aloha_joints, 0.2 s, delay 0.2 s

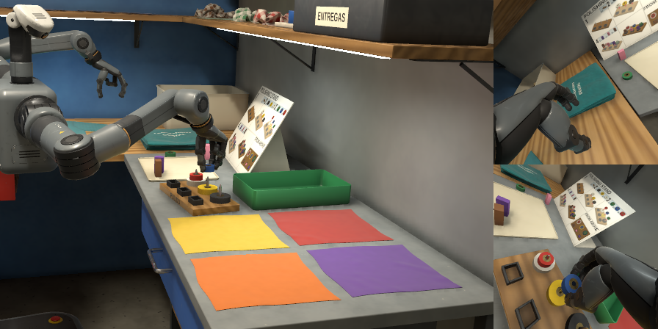R joints 2 82 14 122 91 -70 2, 510 -349 105, 0 1 -100, 87 50 1, 31, tips 16 21 123, 26 70 125, 6 67 125, -14 43 56. L joints 82 135 -71 118 -68 61 -172, 421 398 208, 1 0 -100, -100 -5 -1, 65, tips 17 -6 124, 27 -87 124, 6 -88 124, -13 -40 67. Torso joints 481. Base. Camera -193 -1966 549, 44 86 -24, 89 -44 5
[1.436, 2.364, -1.239, 2.063, -1.192, 1.065, -3.009, 0.67, 0.017, -0.006, 0.124, 0.027, -0.087, 0.124, 0.006, -0.088, 0.124, -0.013, -0.040, 0.067, 0.032, 1.435, 0.247, 2.124, 1.587, -1.225, 0.036, 0.33, 0.016, 0.021, 0.123, 0.026, 0.070, 0.125, 0.006, 0.067, 0.125, -0.014, 0.043, 0.056, 0.481, 0.000, 0.000, 0.000]

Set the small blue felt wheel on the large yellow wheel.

[1.436, 2.364, -1.238, 2.063, -1.192, 1.065, -3.009, 0.67, 0.017, -0.006, 0.124, 0.028, -0.087, 0.124, 0.006, -0.088, 0.124, -0.013, -0.040, 0.067, 0.023, 1.430, 0.239, 2.127, 1.571, -1.214, 0.033, 0.17, 0.018, 0.037, 0.120, 0.025, 0.060, 0.123, 0.006, 0.060, 0.122, -0.013, 0.043, 0.056, 0.481, 0.000, 0.000, 0.000]
